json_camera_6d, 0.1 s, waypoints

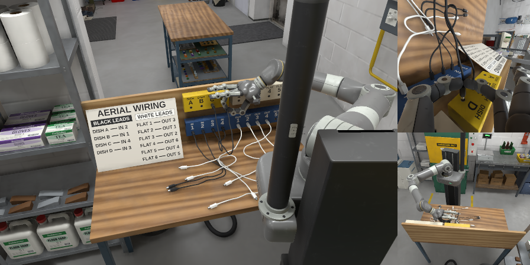R 122 -107 1351, -77 57 30, -63 -57 -53, 0, tips 0 -14 158, 30 111 168, 0 9 161, -30 112 167. Base. Camera 944, -4 -80 -59
{"arm": {"position": [0.122, -0.107, 1.351], "rotation": [0.131, 0.597, -0.792, -0.627, -0.569, -0.532], "gripper": 0.000, "thumb": [0.000, -0.014, 0.158], "index": [0.030, 0.111, 0.168], "middle": [0.000, 0.009, 0.161], "ring": [-0.030, 0.112, 0.167]}, "base": [0.000, 0.000, 0.000]}

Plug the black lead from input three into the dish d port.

{"arm": {"position": [0.119, -0.113, 1.359], "rotation": [0.131, 0.596, -0.793, -0.628, -0.569, -0.531], "gripper": 0.000, "thumb": [0.000, -0.010, 0.156], "index": [0.030, 0.111, 0.168], "middle": [0.000, 0.004, 0.158], "ring": [-0.030, 0.112, 0.167]}, "base": [0.001, 0.000, 0.000]}
